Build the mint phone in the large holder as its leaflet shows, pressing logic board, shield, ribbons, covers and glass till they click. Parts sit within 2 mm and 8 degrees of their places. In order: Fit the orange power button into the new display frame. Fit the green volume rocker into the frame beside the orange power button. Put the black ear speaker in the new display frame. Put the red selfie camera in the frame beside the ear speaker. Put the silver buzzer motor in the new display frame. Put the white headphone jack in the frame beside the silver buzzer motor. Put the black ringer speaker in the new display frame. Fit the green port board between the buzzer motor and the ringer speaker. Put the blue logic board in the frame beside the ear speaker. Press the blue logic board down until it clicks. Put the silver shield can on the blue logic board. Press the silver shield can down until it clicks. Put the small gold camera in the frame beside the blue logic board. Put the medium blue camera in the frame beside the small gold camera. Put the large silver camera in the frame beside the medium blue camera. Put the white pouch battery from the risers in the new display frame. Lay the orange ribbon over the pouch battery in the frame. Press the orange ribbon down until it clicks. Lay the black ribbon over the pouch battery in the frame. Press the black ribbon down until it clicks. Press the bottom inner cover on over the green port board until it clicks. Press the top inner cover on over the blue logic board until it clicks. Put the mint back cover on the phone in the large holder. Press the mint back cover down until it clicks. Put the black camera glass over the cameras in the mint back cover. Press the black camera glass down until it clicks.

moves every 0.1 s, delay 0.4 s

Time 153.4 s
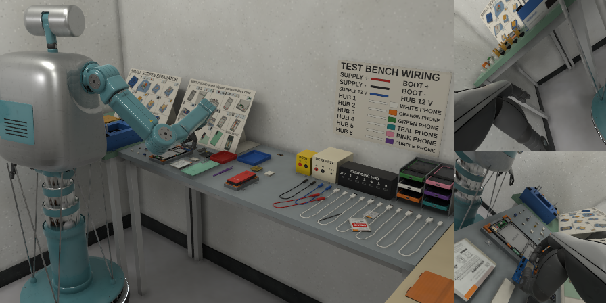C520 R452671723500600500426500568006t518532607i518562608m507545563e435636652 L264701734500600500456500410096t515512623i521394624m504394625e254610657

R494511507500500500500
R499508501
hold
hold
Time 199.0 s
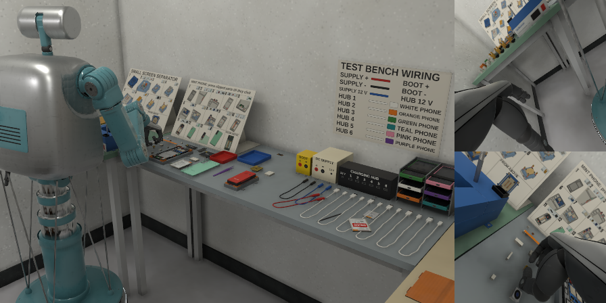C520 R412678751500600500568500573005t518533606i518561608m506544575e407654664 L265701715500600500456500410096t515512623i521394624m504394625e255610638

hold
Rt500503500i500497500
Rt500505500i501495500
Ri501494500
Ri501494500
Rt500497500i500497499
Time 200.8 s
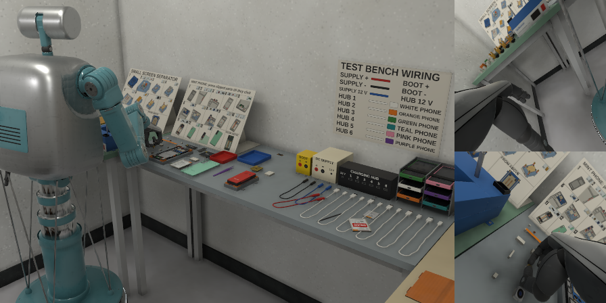C520 R412680751500600500568500573000t518535606i519555608m506544568e407654664 L265701715500600500456500410096t515512623i521394624m504394625e255610638

R500491500
R500495500
hold
hold
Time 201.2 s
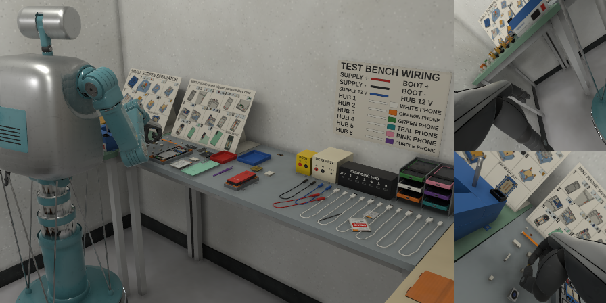C520 R412675751500600500568500573000t518535606i519555608m506544565e407654665 L265701715500600500456500410096t515512623i521394624m504394625e255610638

hold
R506497497
R513494493
R524494486
R533497480500499500500
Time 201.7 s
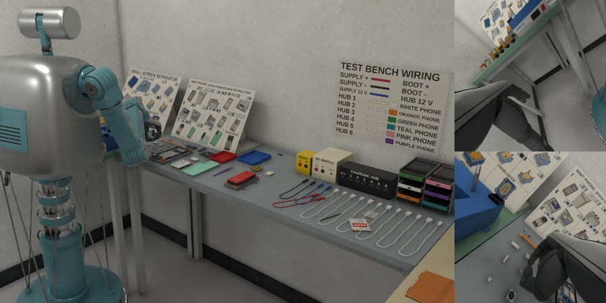C520 R411673751500600500568500573000t518535606i519555608m506544565e407654666 L265701715500600500456500410096t515512623i521394624m504394625e255610638

R535499479
R532500480e520494476
R532503481
R531507482500499500500
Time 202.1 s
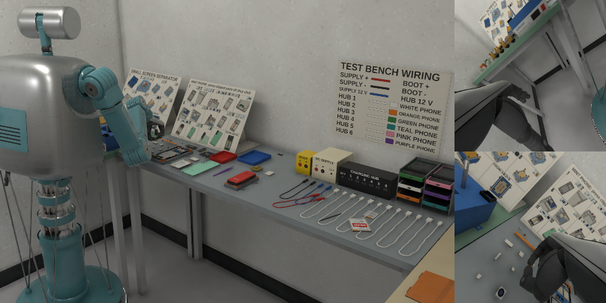C520 R417671748500600500568500573000t518535606i519555608m506544565e410653664 L265701715500600500456500410096t515512623i521394624m504394625e255610638

R520511488
R507511495
R501507499
hold
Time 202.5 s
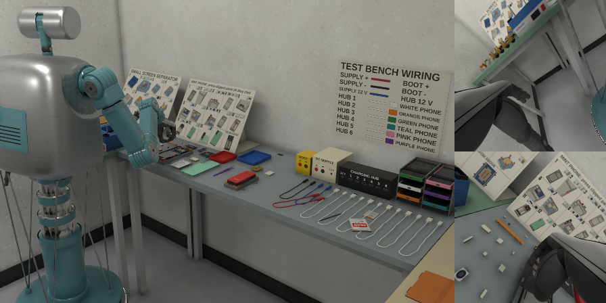C520 R431671739500600500567500574000t518535606i519555608m506544565e419651653 L265701715500600500456500410096t515512623i521394624m504394625e255610638

hold
hold
hold
hold
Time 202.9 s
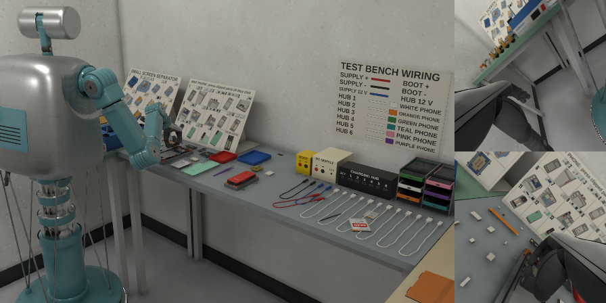C520 R436675736500600500567500575000t518535606i519555608m506544565e420650648 L265701715500600500456500410096t515512623i521394624m504394625e255610638

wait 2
R499502500
R499504500
R499504500
R500504500
R501503500
R502502500
